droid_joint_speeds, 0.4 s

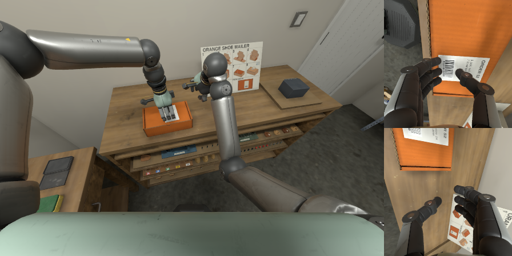R joints 35 -13 -13 103 -8 -107 1, 656 -33 190, 52 18 -84, 76 35 55, 25, tips 0 -22 145, 23 21 146, 0 21 147, -23 21 147. L joints 110 24 -117 90 -67 19 -9, 588 122 107, 2 -8 -100, 96 26 0, 26, tips 0 24 146, 23 -22 147, 0 -20 146, -23 -20 146. Torso joints 735. Base. Head 0 53. Camera 133 -1 593, 60 0 -80, 0 -100 0

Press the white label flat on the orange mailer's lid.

[-0.01, 0.00, 0.01, -0.01, 0.00, 0.01, -0.01, 0.61, 0.000, -0.018, 0.000, 0.000, 0.017, 0.000, 0.000, 0.017, 0.000, 0.000, 0.017, 0.000, 0.27, 0.93, 0.02, 0.60, 0.09, 0.05, -0.25, 0.60, 0.000, 0.012, -0.002, 0.000, -0.013, -0.002, 0.000, -0.021, 0.000, 0.000, -0.021, 0.000, 0.004, 0.000, 0.000, 0.000, 0.00, 0.00]
